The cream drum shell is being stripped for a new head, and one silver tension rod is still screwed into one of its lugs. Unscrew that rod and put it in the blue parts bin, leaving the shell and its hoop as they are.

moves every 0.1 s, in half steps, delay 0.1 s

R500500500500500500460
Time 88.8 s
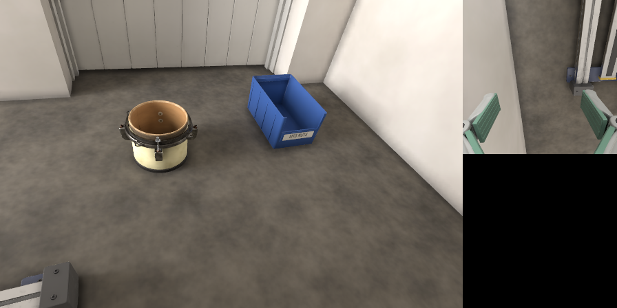C543 R437561201500600500468500595096e413499204

R503502514500506500460
R507504534500512500460
R512508566500522500460
R519510594500526500460
R524514620500532500464
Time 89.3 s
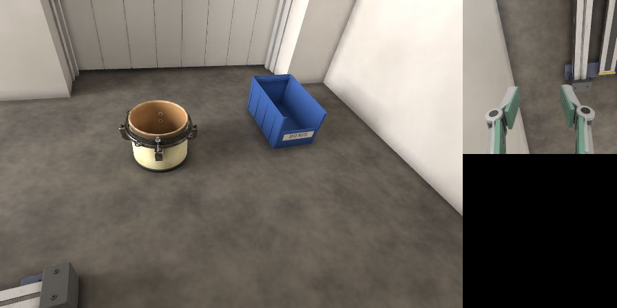C543 R439562212500600500479500598029e414500211

R527516640500534500500
R529518652500538500500
R529518658502542501500
R531518659503544499500
R531518659503546499500
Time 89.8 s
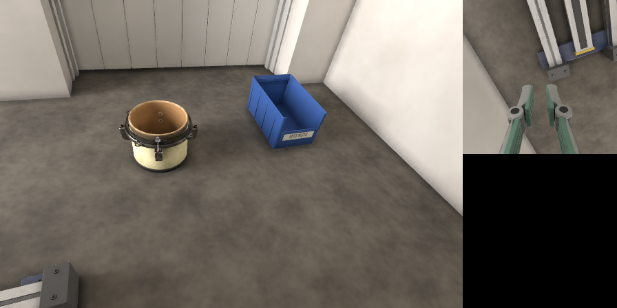C543 R445566240500600499505501600016e421504237

R530518660503548499500
R530518660502548501500
R530518660502550501500
R531518659500550500500
R531518659500552500500
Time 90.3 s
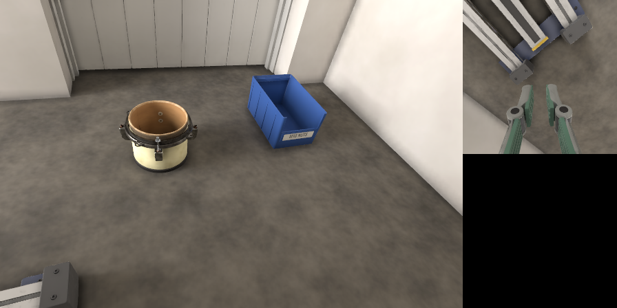C543 R451569273500600500539501592016e428507266

R531518659500552500500
R530518660503554499500
R530518660503554499500
R530518660503552499500
R531520659502552501500
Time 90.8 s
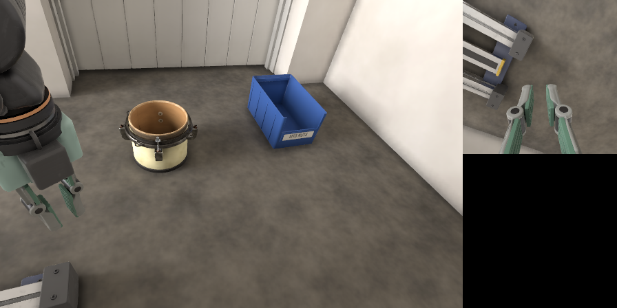C543 R458574310500600500573500569016e436511295

R531520659502550501500
R531518659500548500500
R530520660500548500500
R531522659500546500500
R530528656503544499500
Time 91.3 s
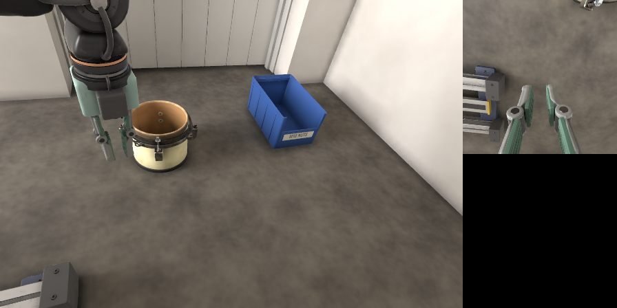C543 R464578340500600499590501543016e445515326

R529534653503540499500
R524542637503538499500
R521548612500536500500
R514550578500532500500
R509548544500528500500
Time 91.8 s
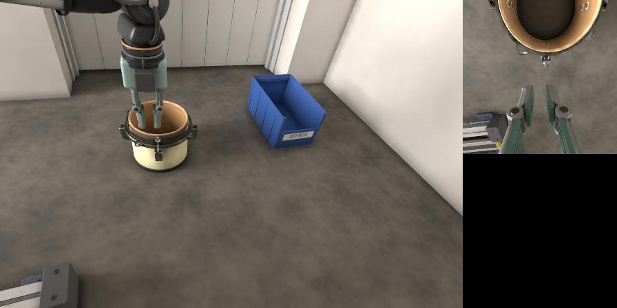C543 R469586366500600500599500517016e451523351

R504536518500522500500
hold
hold
hold
hold
R503514499
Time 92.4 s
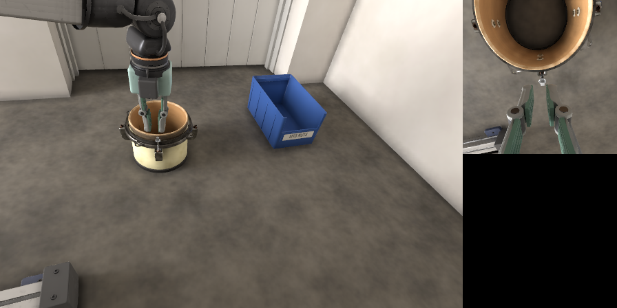C543 R470591369500600500600500507016e451528353

R507528498
R507536498500498500500
R504536500
R500528500
R500520500500498500500
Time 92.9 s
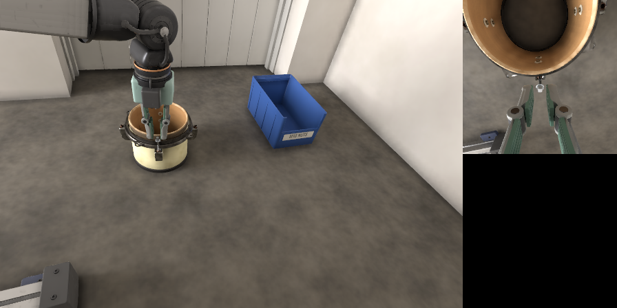C543 R471597368500600500600500508016e452533353

hold
hold
hold
hold
R500500500500500500484
hold
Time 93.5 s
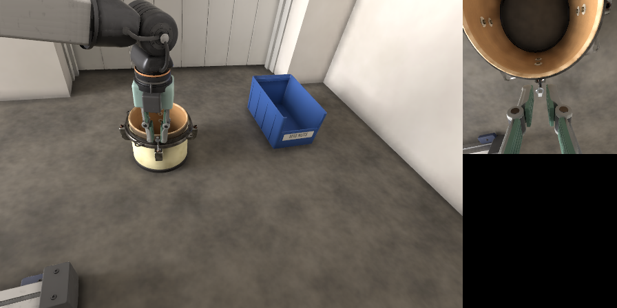C543 R471598368500600500600500508016e452534353

hold
hold
hold
hold
R500500500500474500500
R500500500500430500500
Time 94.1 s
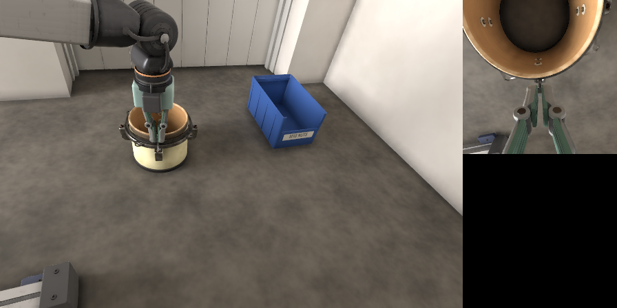C543 R471598368500600500599500511005e452534353

R500500500500388500500
R500500500500364500500
R500500500500354500500
R500500500500352500500
R500500500500350500500
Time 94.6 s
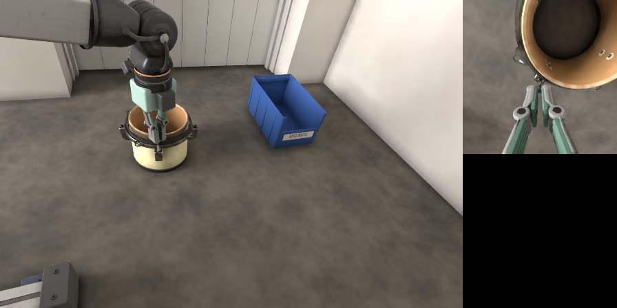C543 R471598368500600500552500585005e452534353

R500500500500350500500
R500500500500350500500
R500500500500352500500
R500500500500352500500
R500500500500352500500
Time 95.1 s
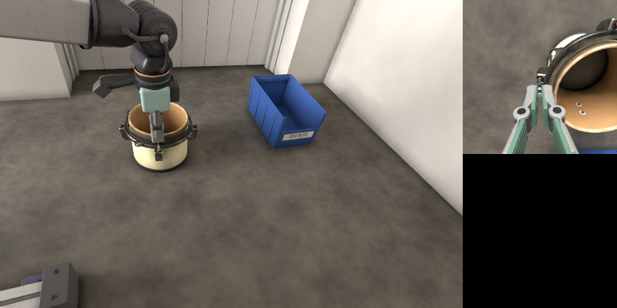C543 R471598368500600500442500581005e452534353

R500500500500350500500
R500500500500350500500
R500500500500350500500
R500500500500350500500
R500500500498350499500
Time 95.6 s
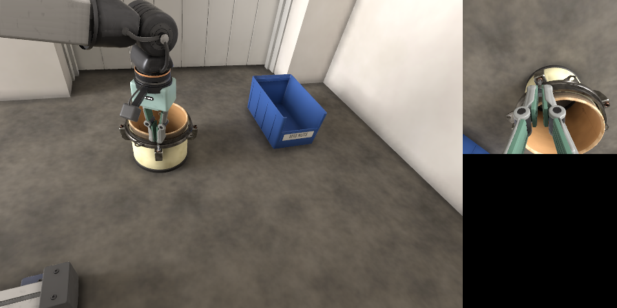C543 R471598368500600500400500498005e453534353

R500500500498350499500
R500498500500352500500
R500498500500352500500
R500498500500376500500
R500498500500422500500
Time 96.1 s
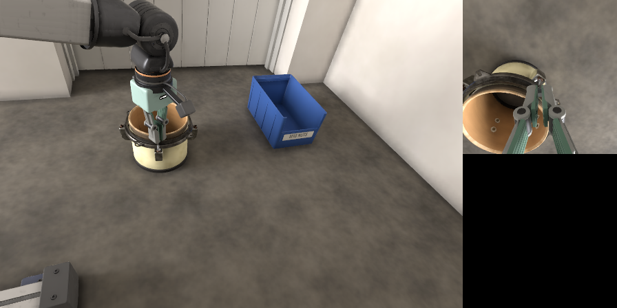C543 R471598368500600500457500410005e453534353

R500498500500464500500
hold
hold
hold
R500498500500500500510
R500498500500500500507
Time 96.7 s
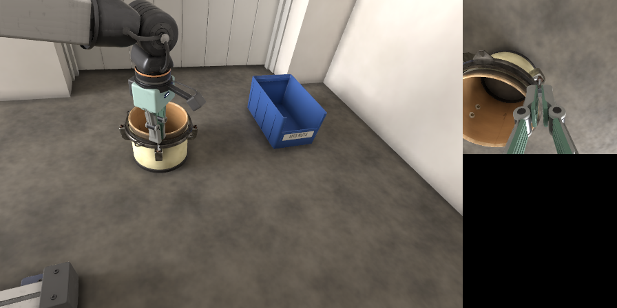C543 R471598368500600500465500406005e453534353

hold
hold
R500500500500508500500
R500500500500548500500
R500500500500592500500
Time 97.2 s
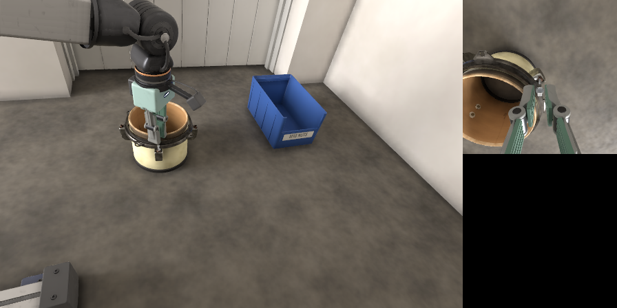C543 R471597368500600500463500407013e453534353

R500502500500628500500
R500502500500642500500
R500502500500648500500
R500500500500648500500
R500500500500650500500
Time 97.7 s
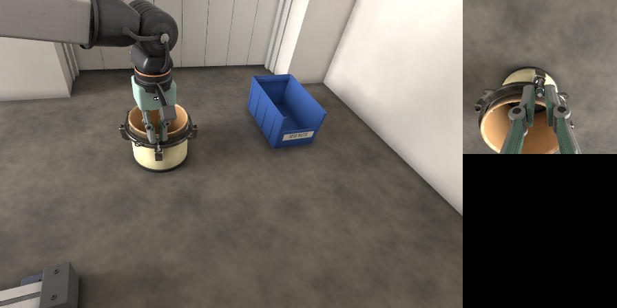C543 R471598368500600500404500473013e452534353

R500500500500650500500
R500500500500650500500
R499500502500650500500
R499500502500650500500
R500500500500650500500
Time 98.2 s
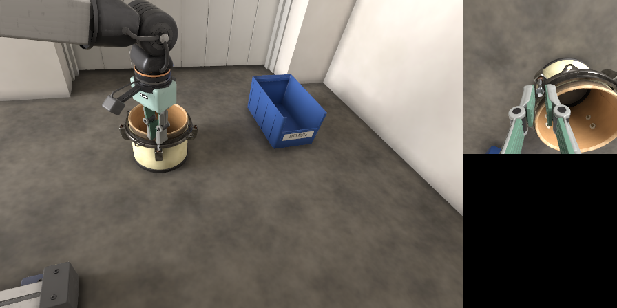C543 R471598368500600500430500571013e452534353

R500500500500648500500
R500500500500648500500
R500500500500650500500
R500500500500650500500
R500500500500650500500
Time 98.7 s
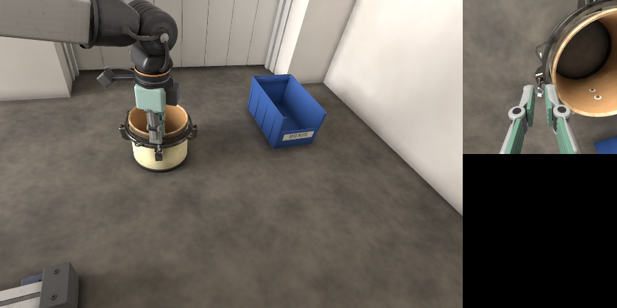C543 R471598368500600500539500592013e452534353

R500500500500650500500
R500500500500650500500
R500500500500650500500
R500500500500650500500
R500500500501642498487
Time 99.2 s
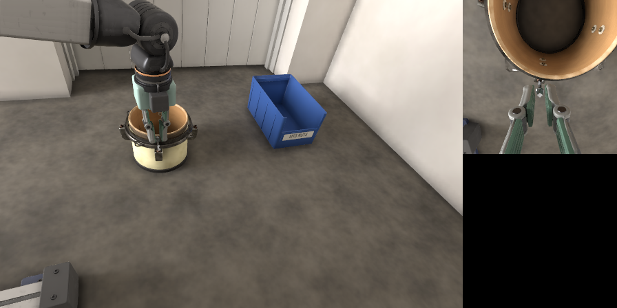C543 R471598368500600500598500520013e453534353

R500500500501602498500
hold
hold
R500500500500498500500
R500500500500454500500
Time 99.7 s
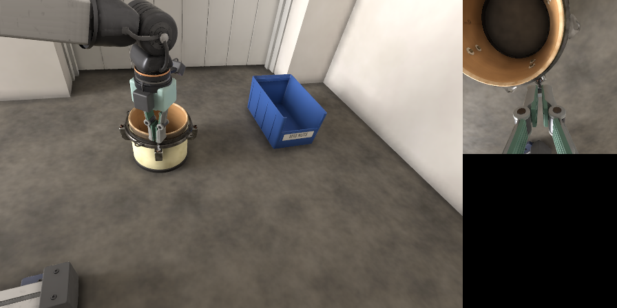C543 R471598368500600500594500466005e452534353

R500500500500408500500
R500500500500372500500
R500500500500358500500
R500500500500352500500
R500500500500350500500
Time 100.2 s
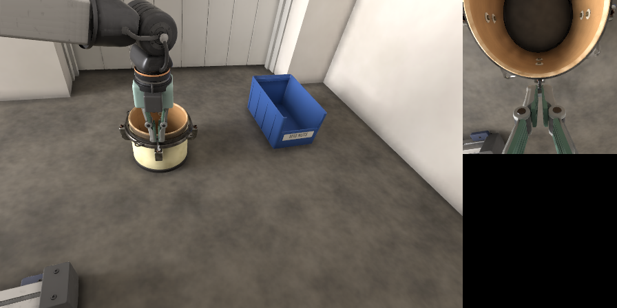C543 R471598368500600500593500536005e452534353

R500500500500350500500
R500500500500350500500
R500500500500350500500
R500500500500350500500
R500500500500352500500
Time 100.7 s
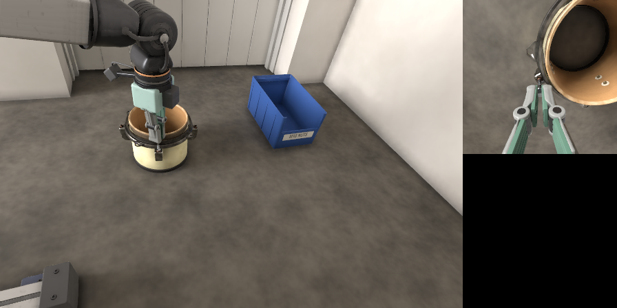C543 R471598368500600500502500600005e452534353

R500500500500352500500
R500500500500350500500
R500500500501350498500
R500500500501350498500
R500500500501350498500
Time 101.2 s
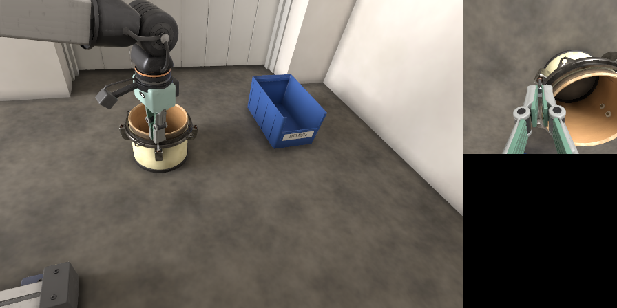C543 R471598368500600500413500550005e452534353

R500500500500350500500
R500500500500350500500
R500500500500350500500
R499500502500350500500
R499498502500352500500
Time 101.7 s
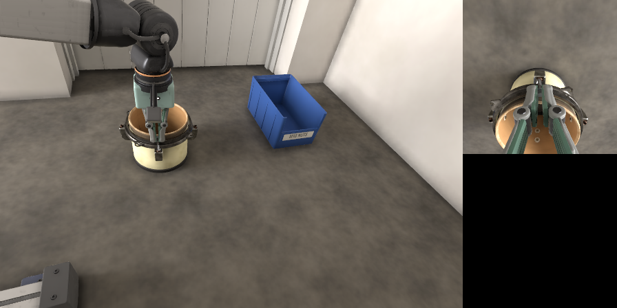C543 R471598368500600500410500457005e453534353

R499498502500358500500
R500498500501398498500
hold
hold
R500498500500494500500
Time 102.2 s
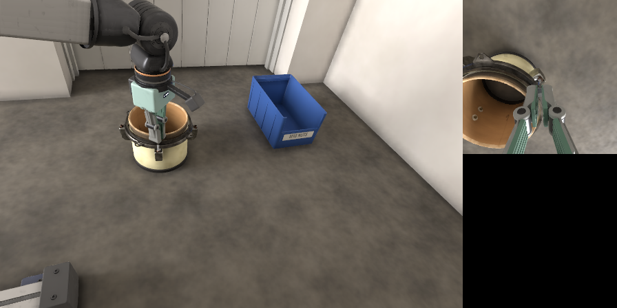C543 R471598368500600500464500407005e452534353

hold
hold
hold
R500498500500500500510
R500498500500500500507
hold
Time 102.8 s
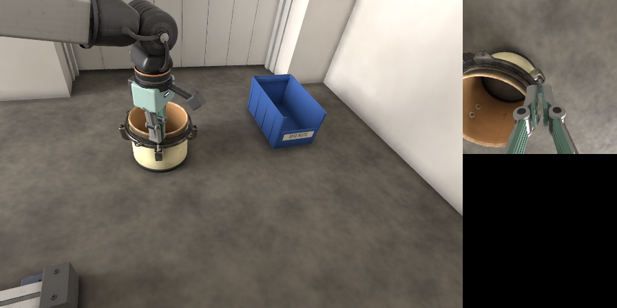C543 R471597368500600500465500406013e452534353

hold
R500500500500526500500
R500500500500572500500
R500502500500612500500
R500502500500636500500
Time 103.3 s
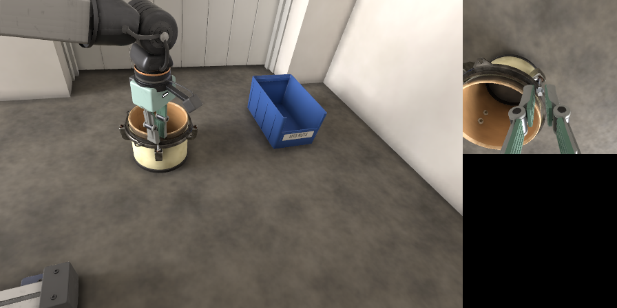C543 R471597368500600500438500422013e452534353

R500502500500646500500
R500500500500650500500
R500500500500650500500
R500500500500650500500
R500500500500650500500
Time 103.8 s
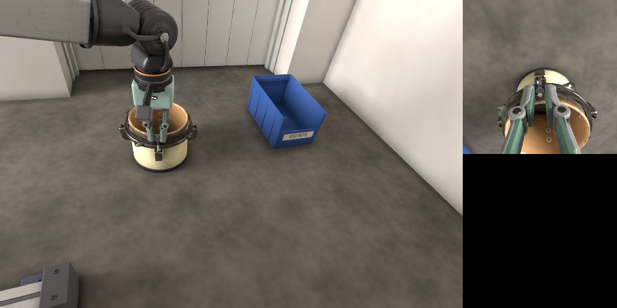C543 R471598368500600500403500526013e452534353

R500500500500650500500
R500500500500648500500
R500500500500648500500
R500500500500650500500
R500500500500650500500
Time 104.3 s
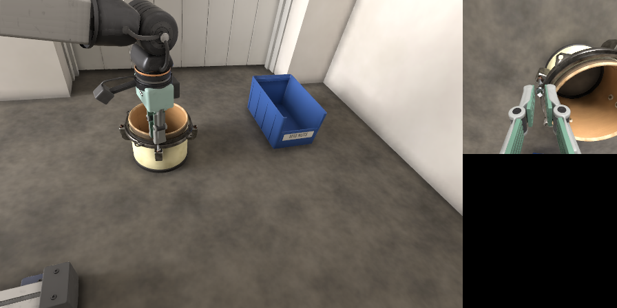C543 R471598368500600500466500594013e452534353

R500500500500650500500
R500500500500650500500
R500500500500650500500
R500500500500650500500
R500500500501650498500
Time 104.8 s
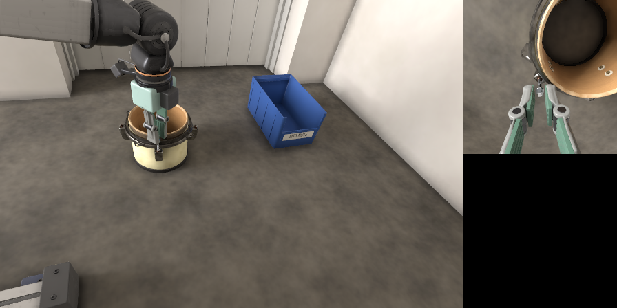C543 R471598368500600500566500575013e453534353

R500500500501648498500
R500500500500648500500
R500500500500650500500
R500500500500624500487
R500500500500578500500
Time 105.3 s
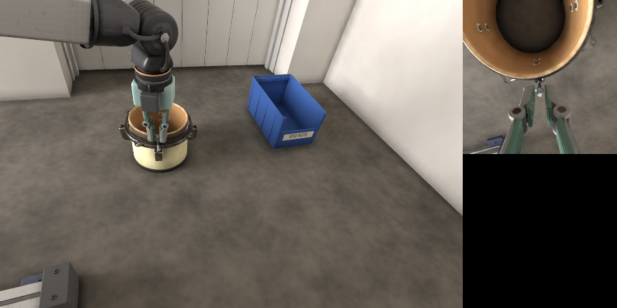C543 R471598368500600500597500474013e453534353

R500500500500536500500
hold
hold
hold
R500500500500474500500
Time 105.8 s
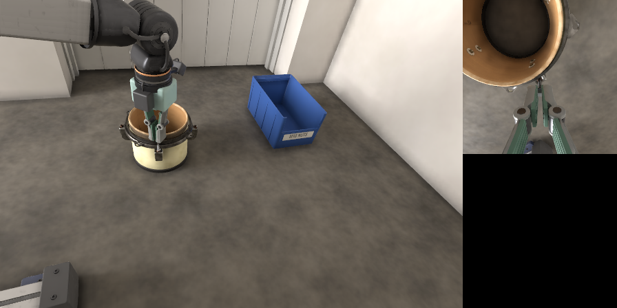C543 R471598368500600500594500466005e452534353

R500500500500430500500
R500500500500388500500
R500500500500364500500
R500500500500354500500
R500500500500350500500
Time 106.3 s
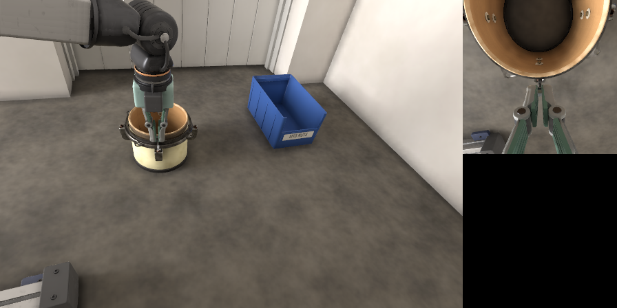C543 R471598368500600500593500536005e452534353

R500500500500350500500
R500500500500350500500
R500500500500350500500
R500500500500350500500
R500500500500350500500
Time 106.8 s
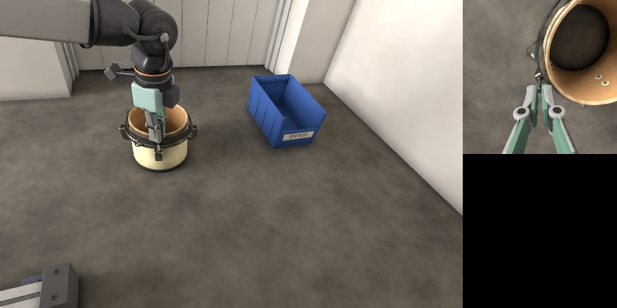C543 R471598368500600500502500600005e452534353

R500500500500352500500
R500500500500352500500
R500500500500350500500
R500500500500350500500
R500500500500350500500
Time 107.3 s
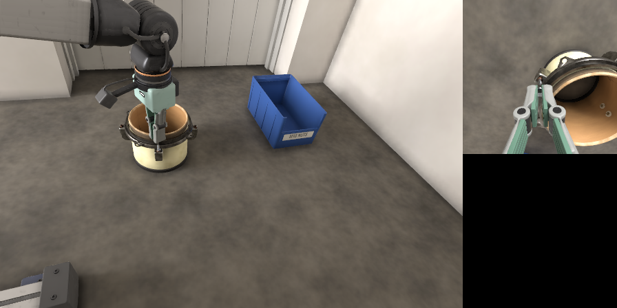C543 R471597368500600500413500550005e453534353

R500500500500350500500
R500500500500350500500
R500500500500350500500
R500500500500350500500
R500498500500350500500
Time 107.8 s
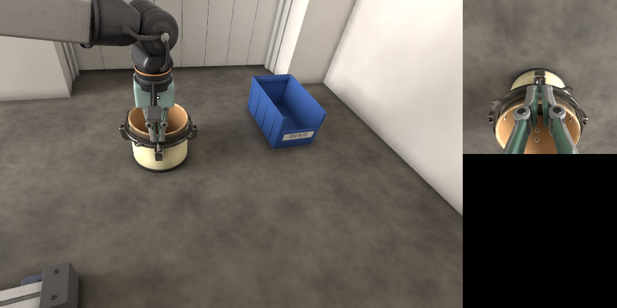C543 R471597368500600500415500447005e453534353

R500498500500352500500
R500498500500376500500
R500498500500422500500
hold
hold
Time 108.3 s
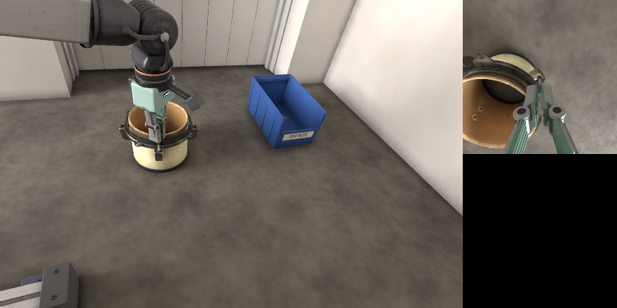C543 R471597368500600499465499406005e452534353

hold
hold
R500498500502500501510
R500498500502500501507
hold
hold
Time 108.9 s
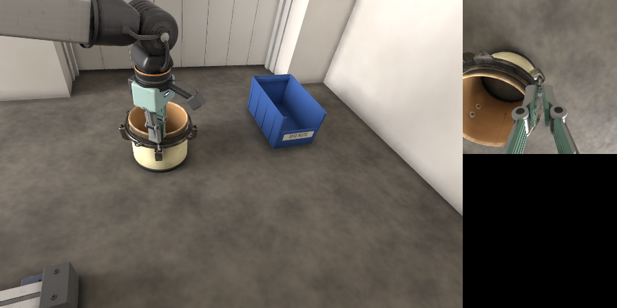C543 R471597368500600500465500406016e453534353

R500500500500508500500
R500500500500548500500
R500502500500592500500
R500502500500628500500
R500502500500642500500
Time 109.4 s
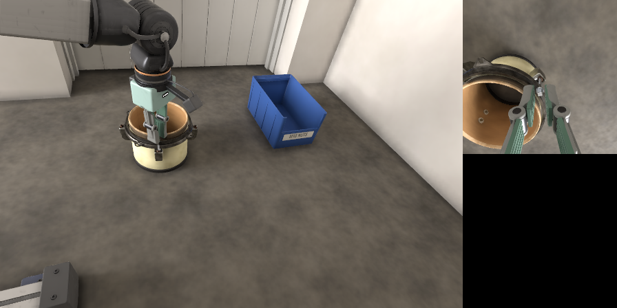C543 R471597368500600500438500421013e453534353

R500500500500648500500
R500500500500648500500
R500500500500650500500
R500502500500650500500
R500502500500650500500
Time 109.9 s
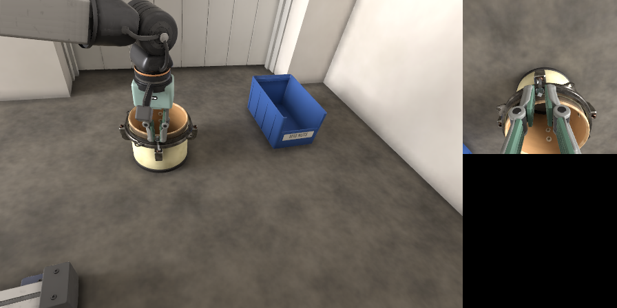C543 R471597368500600500401500515013e452534353

R499500502500650500500
R499500502500650500500
R500500500500650500500
R500500500502648501500
R500500500502648501500
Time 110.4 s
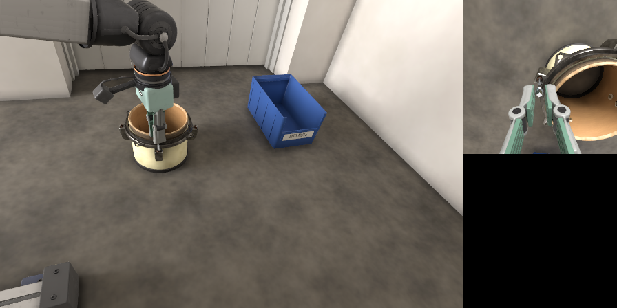C543 R471598368500600500476500597013e452534353

R500500500502650501500
R500500500500650500500
R500500500500650500500
R500500500500650500500
R500500500500650500500
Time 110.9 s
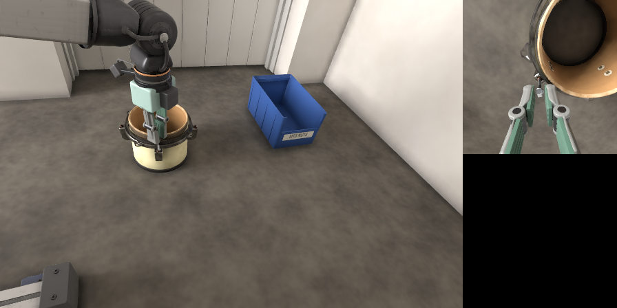C543 R471598368500600500566500575013e452534353

R500500500500650500500
R500500500500650500500
R500500500502642501487
R500500500502602501500
hold
